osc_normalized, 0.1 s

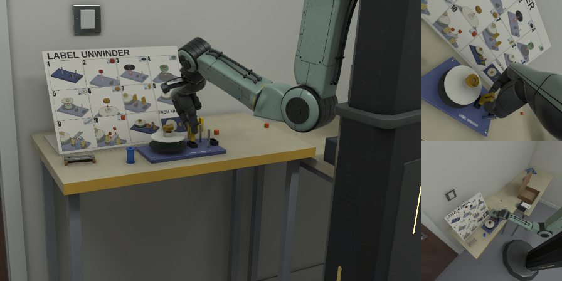R 542 5 924, -6 -28 -96, 98 -20 0, 10, tips 20 37 148, 21 78 150, 8 54 75, -13 51 67. Base. Camera -688 893 1372, 75 -59 -31, -61 -79 4

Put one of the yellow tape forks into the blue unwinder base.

[-0.002, -0.003, -0.006, -0.019, 0.002, 0.014, 1.00, 0.000, 0.000, 0.000, 0.000, 0.000, 0.000, 0.000, 0.000, 0.000, 0.000, 0.000, 0.000, 0.000, 0.000, 0.000]
